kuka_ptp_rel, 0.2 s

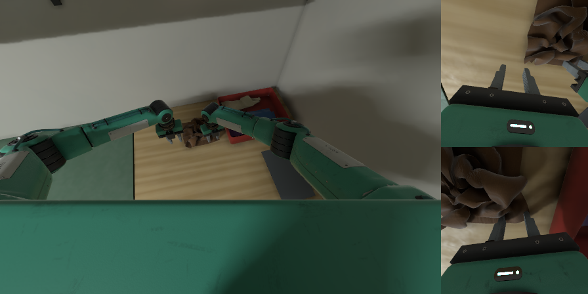R joints 55 -3 -86 42 61 -68 25, 635 41 17, 0 0 -100, 41 -91 0, 39. L joints 52 39 -79 88 62 -73 63, 577 221 93, 1 -5 -100, 24 -97 5, 37. Torso joints 822. Base. Head 0 60. Camera 123 2 816, 50 0 -87, 0 -100 0

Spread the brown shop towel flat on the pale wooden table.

R: PTP_REL {A1 -0.16, A2 -0.31, A3 0.05, A4 -0.76, A5 -0.02, A6 0.31, A7 -0.39}
